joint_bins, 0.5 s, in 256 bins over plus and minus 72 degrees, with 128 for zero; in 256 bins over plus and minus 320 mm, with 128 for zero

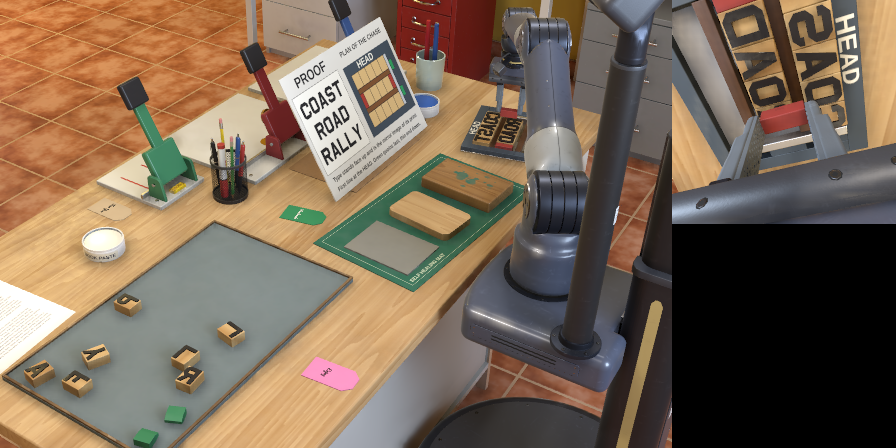R joints 59 67 34 0 79 -163, 397 -554 73, 0 0 -100, 97 25 0, 41. Torso joints 445. Base. Camera -403 1448 1189, 45 -69 -57, -84 -55 0

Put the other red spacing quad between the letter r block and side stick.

129 131 122 128 131 128 81 128 128 128 128
